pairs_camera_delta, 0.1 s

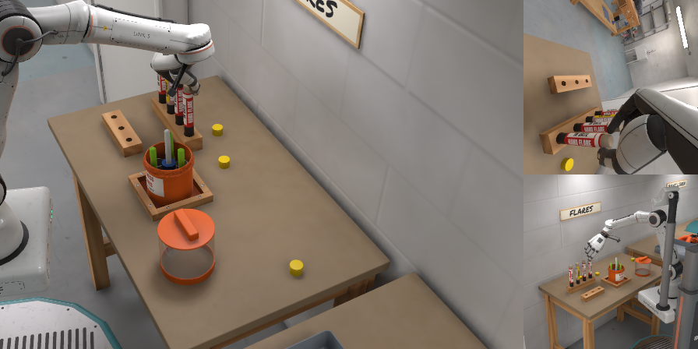R -206 -240 1782, 27 37 89, -82 -40 42, 17, tips 22 39 176, 22 93 178, 9 62 105, -14 57 93, -30 56 85. Camera 1192, 5 -76 -65

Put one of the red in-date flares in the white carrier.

position x=+0 y=+0 z=+1 grip=-3 thumb thumb_x=+0 thumb_y=+4 thumb_z=+0 index index_x=+0 index_y=-3 index_z=+0 middle middle_x=+0 middle_y=+0 middle_z=-1 ring ring_x=+0 ring_y=+0 ring_z=-1 little little_x=+0 little_y=-1 little_z=-1
